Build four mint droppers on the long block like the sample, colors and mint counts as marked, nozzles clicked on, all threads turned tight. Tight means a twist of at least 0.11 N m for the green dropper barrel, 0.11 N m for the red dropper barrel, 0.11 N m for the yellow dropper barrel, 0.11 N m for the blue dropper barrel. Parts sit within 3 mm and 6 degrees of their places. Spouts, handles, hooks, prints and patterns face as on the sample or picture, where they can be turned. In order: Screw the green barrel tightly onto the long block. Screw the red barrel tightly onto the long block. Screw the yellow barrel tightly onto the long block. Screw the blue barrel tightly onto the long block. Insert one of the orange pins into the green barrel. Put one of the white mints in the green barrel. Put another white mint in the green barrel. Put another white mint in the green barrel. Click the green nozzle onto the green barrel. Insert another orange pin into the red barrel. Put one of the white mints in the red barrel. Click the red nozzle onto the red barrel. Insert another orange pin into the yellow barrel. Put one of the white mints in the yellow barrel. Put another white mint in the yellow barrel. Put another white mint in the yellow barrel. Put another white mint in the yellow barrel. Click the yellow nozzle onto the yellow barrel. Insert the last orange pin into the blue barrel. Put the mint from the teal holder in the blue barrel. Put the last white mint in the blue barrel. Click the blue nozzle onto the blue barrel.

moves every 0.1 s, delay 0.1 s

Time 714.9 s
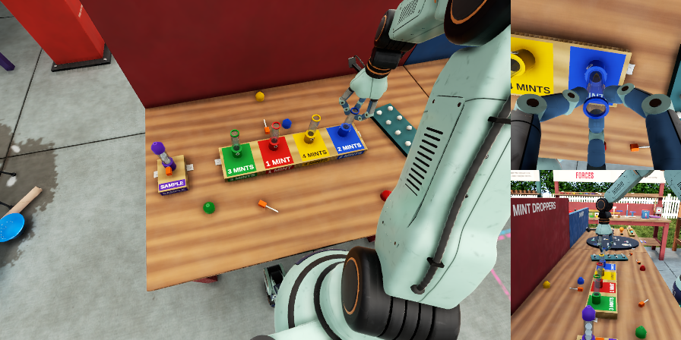C562 R577636375500600500598500481020t500482645i516508646m485510645e559523306 E486562

R500498499500524500500
R500498500500523500500m522485485
R500498500500523500500
R500498500500523499500t500517491i477489485m519487487
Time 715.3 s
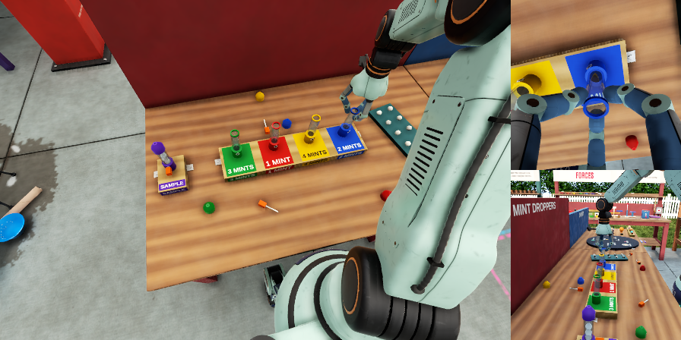C562 R577636375500600500585500447020t500482645i516508646m485510645e559523306 E486562

R500498500500522499500t500515493i479491488m516488490
R500498500501522500500m516487490
R500498500501523500500t500517491i475490485m518485487
R500498500500523500500t500520489i473489483m521483485
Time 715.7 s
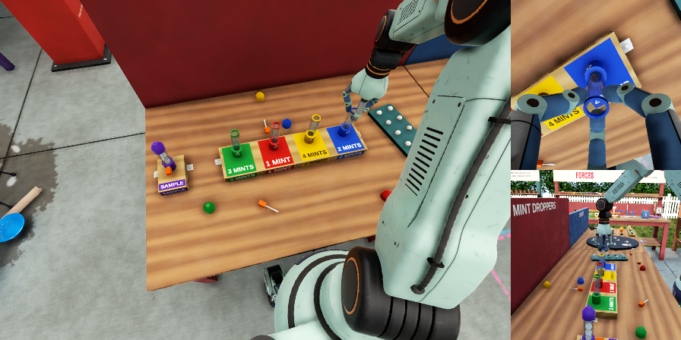C562 R577636375500600500562500421020t500482646i517507646m486510645e559523306 E486562

R500498500500523500500t500522487i470488480m523481482
R501498500500522500500
R501498500500517500500t500521488i469490480m521480483
R501498500500511500500i468491480m520478483
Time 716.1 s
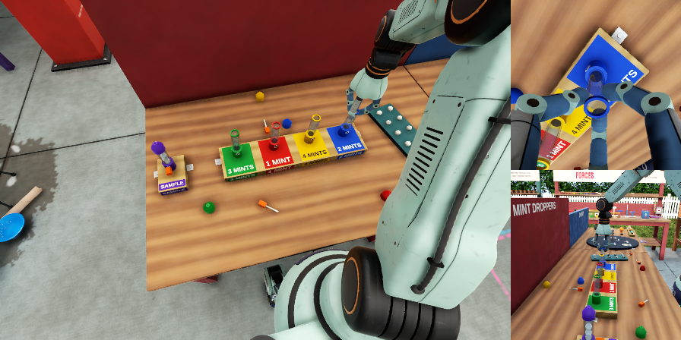C562 R577636375500600500533500406019t500483645i518505646m488512645e559523306 E486562

R500500500500499500500
Ri466493480m518476483
hold
Rt501521488i466494480m517475483
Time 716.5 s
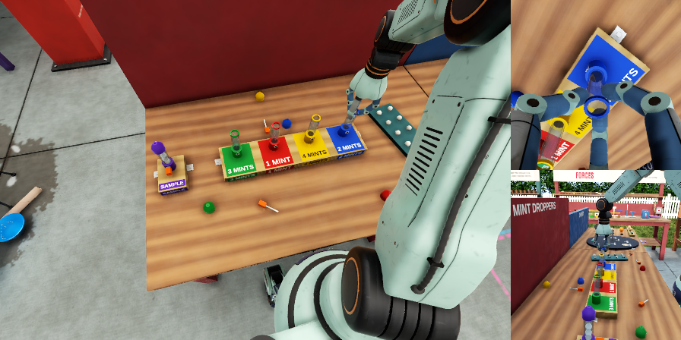C562 R576636375500600500532500405019t500483645i518505646m488512645e559523307 E486562

hold
Rt501518490i470495483m515478486
Rt500508497i487497495m508492496
R501499500t500499500i501500500m500501500
Rt500497500i502501500m498501500
R500499500t500496500i503503500m496501500
R500491500t500492500i506507500m491502500
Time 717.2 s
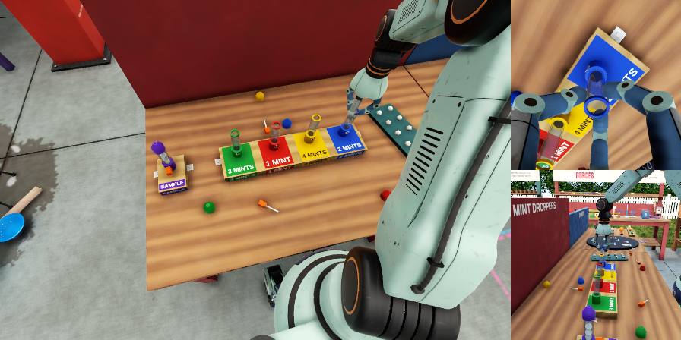C562 R577636375500600500532500405025t500480646i520506646m486514645e559523307 E486562

R499482500500499500500t500492501i505507501m490501501
R494475500500489500500t500495501
R485472501500475500500t500502501i497501500m499497501
R473477502501464500500t500505499i492498498m505495499
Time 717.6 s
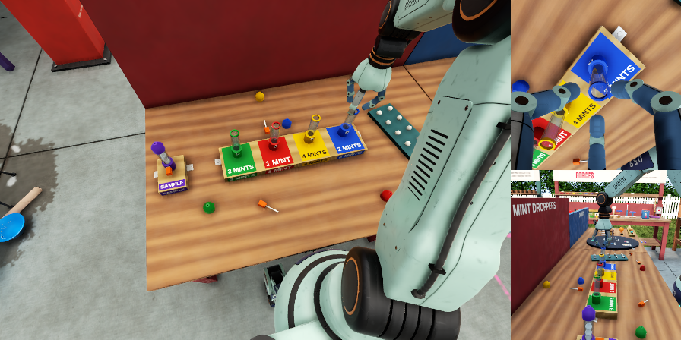C562 R575628375500600500544500410040t500472646i525513647m477515646e558520303 E486562

R462484503501456500500t500502500i497500500m501498500
R456492503501453500500t500507498i492496497m508495497
R454498503501452500500t500500501i501501501m499501501
R453503503501452499500i502501501
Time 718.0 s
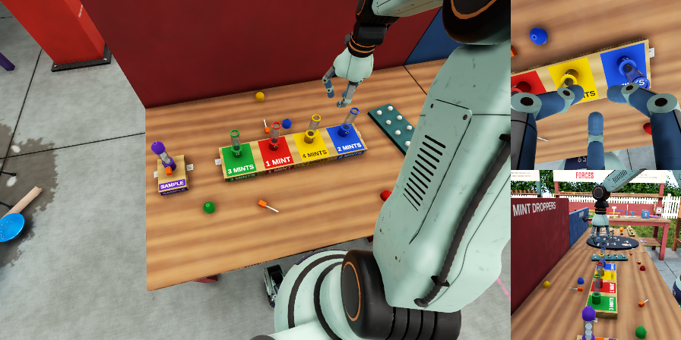C562 R558622376500600502590501457026t500479646i518510645m482510645e552517299 E486562

R454506503501453499500t500497501
R455509504501452500500
R456513504501452500500
R458517503502452499500
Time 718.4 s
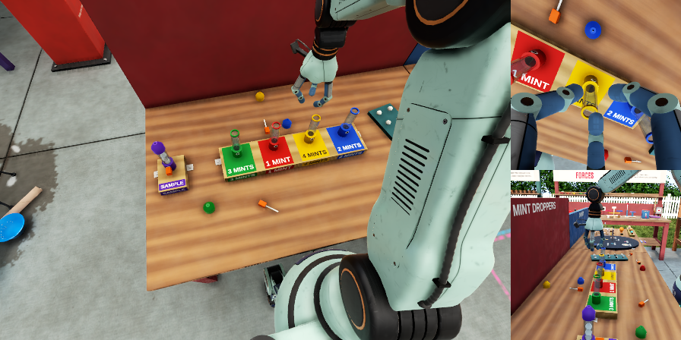C562 R537625378500600504596499528032t500476647i521512646m479512647e545518300 E486562

R460520503502452498500
R462525502501452498500
R465530502501453498500
R472534502502453498500
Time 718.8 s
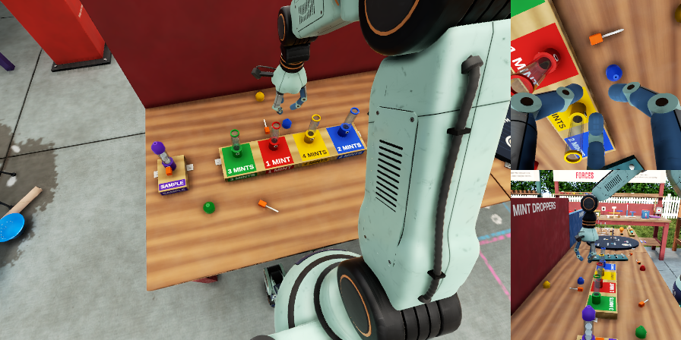C562 R520635379500600506552495585032t500476647i521512647m479512647e538522305 E486562

R478537502502455498500
R486532501501463499500
R494523500501475499500
R499515499501483499500
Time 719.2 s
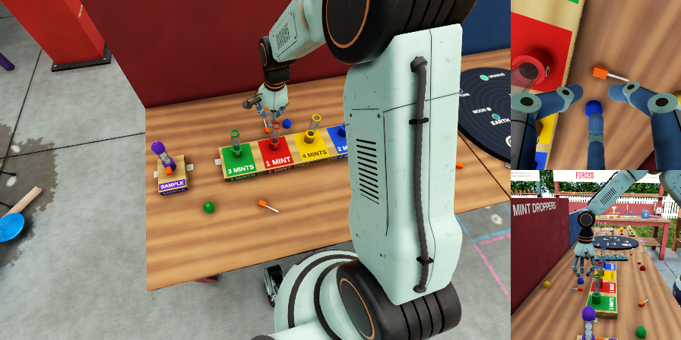C562 R512649379499600507495493600032t500476647i521512647m479512647e532529312 E486562

R500510499500489500500
R501506499500495500500
Rt500499500
R500500499501500500500
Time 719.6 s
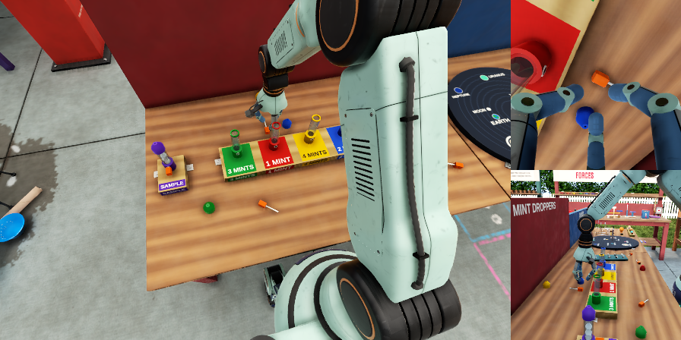C562 R511653380499600507481492598032t500477647i521512647m479512647e531531314 E486562

Rt500498500
hold
R499506500499501500500
R498514502497501500500
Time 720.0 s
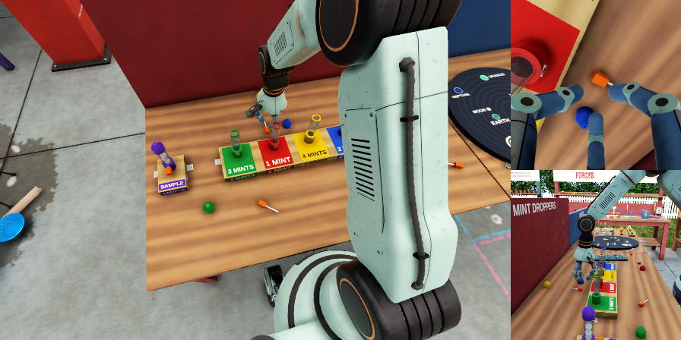C562 R511653380499600508480492598032t500476646i521512647m479512647e531531314 E486562

R497523504497501500500
R497528504497501500500
R498524502t500501500
R500516500499500500500t500504500i497498500m503498500
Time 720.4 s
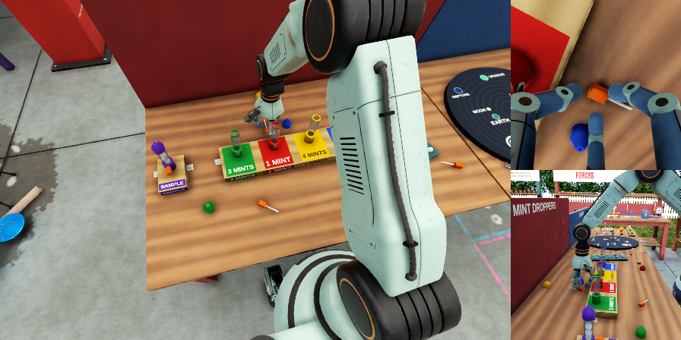C562 R510664381499600502481498598033t500475647i521512647m479512647e529539320 E486562

R500508500t500510500i496498500m505497500
Rt500505500i496498500
Rt500505500i496498500m505497500
R500500500t500503500i496497500m505497500
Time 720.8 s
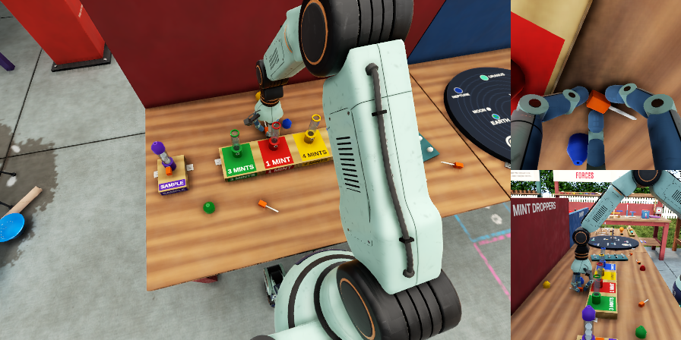C562 R510667381499600502481498598022t500482647i517510647m483510647e529542322 E486562

Rt500502499i498499499m502499499
Rt500505498i494497497m506496497
Rt500507497i491495495m510494495
Rt500508496i490494495m511494494
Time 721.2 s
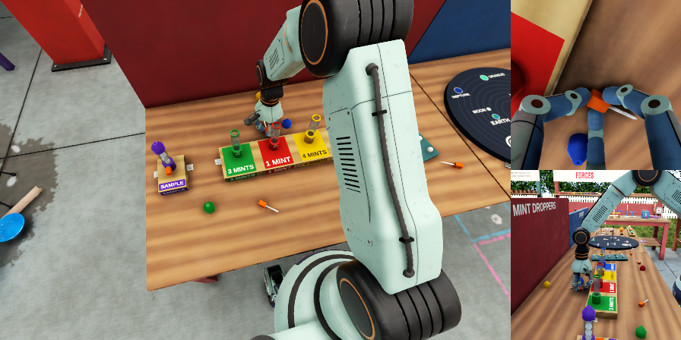C562 R510667381499600502481498598016t500485646i515508646m486508646e529542322 E486562

Rt500507497
hold
R500501500m509495495
hold
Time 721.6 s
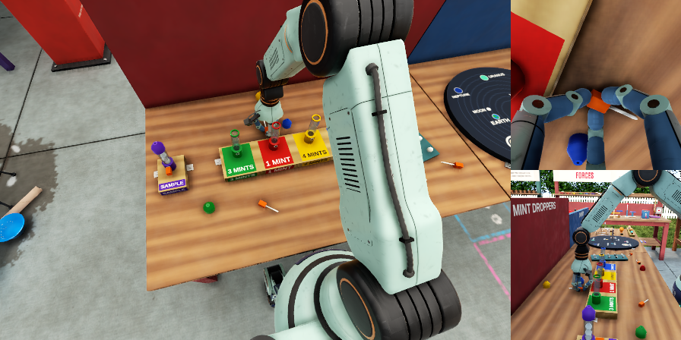C562 R510667381499600502481498598014t500486646i514508646m487507646e529542322 E486562

hold
hold
R499498506
R498496511
R498499511
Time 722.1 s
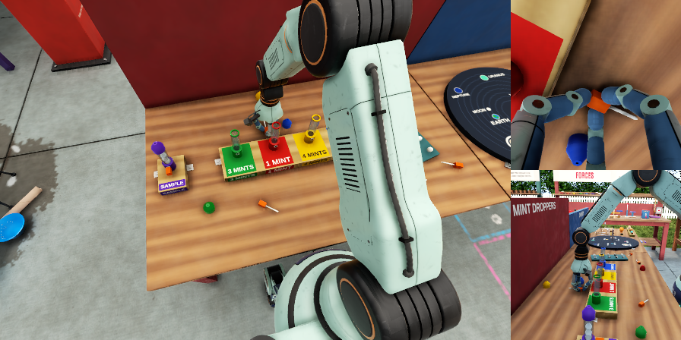C562 R509666382499600502481498598014t500486646i514508646m487507646e529542323 E486562

R498503509
R499503506
hold
hold
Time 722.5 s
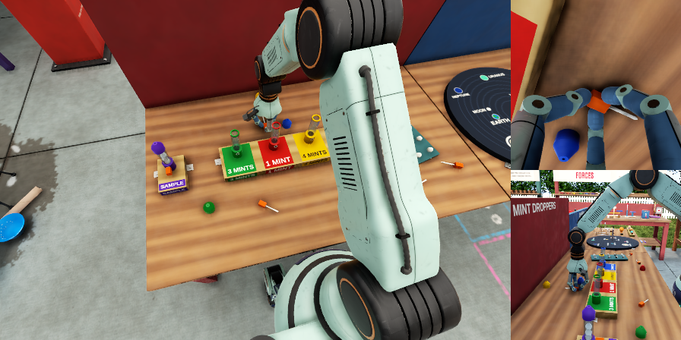C562 R509667386499600502481498598014t500486646i514508646m487507646e528545324 E486562

hold
Rt500504499i495498498m505498498
R500499500t500501500i499500500m501500500
Rt500498500i502501500m498501500
R500498500t500496500i504502500m497502500
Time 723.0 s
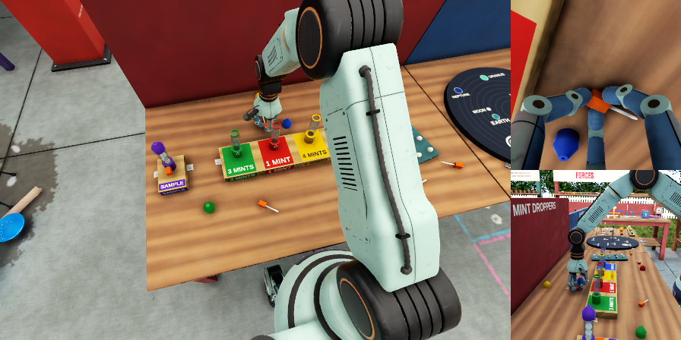C562 R509667386499600502481498598016t500485646i515508646m486508647e528545324 E486562

R500493500t500491500i506504500m494504500
R500485499m494503500
R500476498503500500500i503502500
R499471497505500500500m498501500
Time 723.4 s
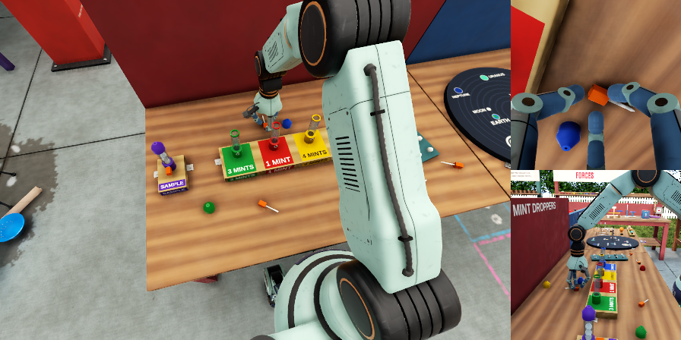C562 R509662386499600503481497598030t500477646i521512646m480511646e529543323 E486562

R499476497504500500500
R500485498
R500494500501500500500
hold
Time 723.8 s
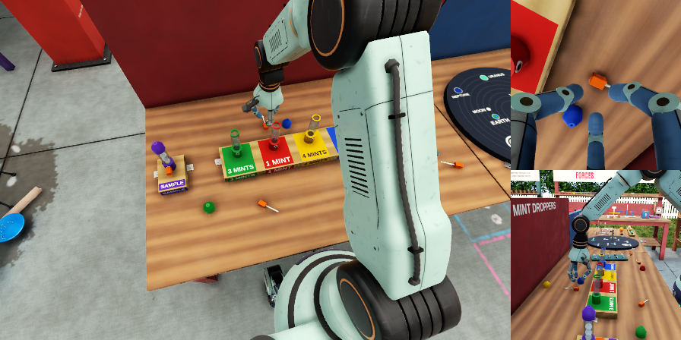C562 R509653385499600508481492598032t500476646i521512646m479512646e530535317 E486562

hold
R500507500
R500516501499499500500
R499524502
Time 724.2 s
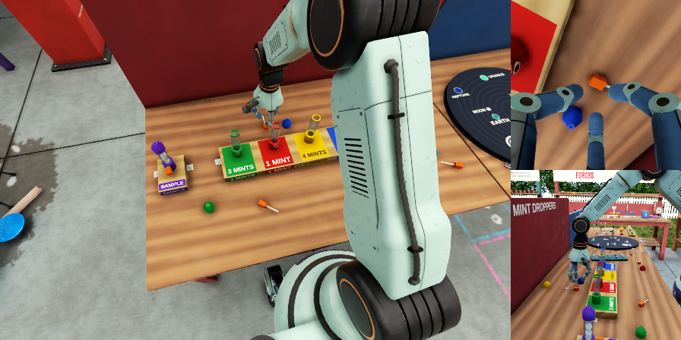C562 R509655385499600508481492598032t500476646i521512646m479512646e530535317 E486562

R499528502500499500500
R500523502
R500514501t500505500i496498500m505497500
R500506500t500502500i499500500m501499500
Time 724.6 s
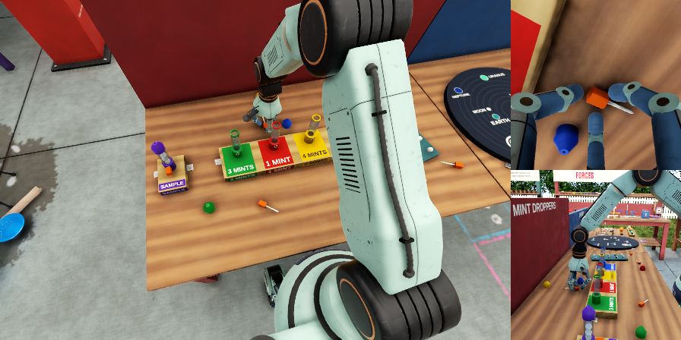C562 R508665386499600507480493598032t500476646i521512646m479512646e528541322 E486562

R500503500t500505498i494497498m506496497
Rt500505500i497498500m504498500
Rt500503501m503499501
Rt500502501i498499501m502499501
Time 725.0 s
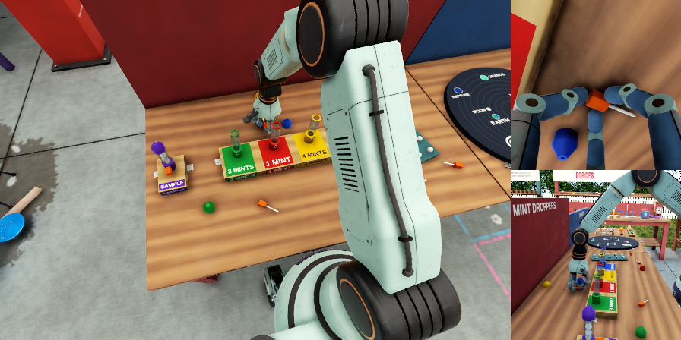C562 R508666386499600508480492598020t500482646i517510646m485509646e528543323 E486562

Rt500503501i497498501m503498501
Rt500503500i497498500
Rt500502499i497499499m503498499
R500498500t500506496i492496495m509495494
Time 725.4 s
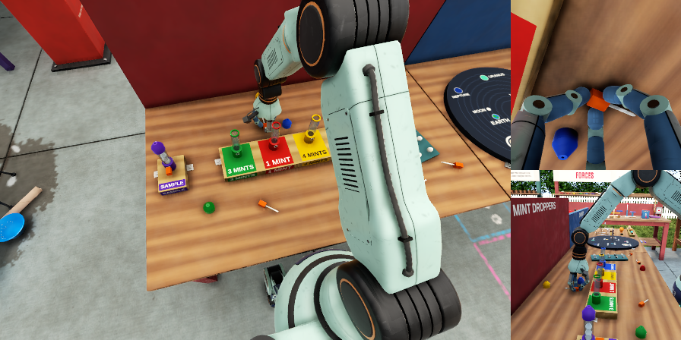C562 R508666386499600508480492598017t500484647i515509647m486508648e528542323 E486562

R500489500t500508495i489494493m512494492
R500477499t500509495i488493493m512494492
R499462498t500509496i487493493m513494493
R499450496t500509496
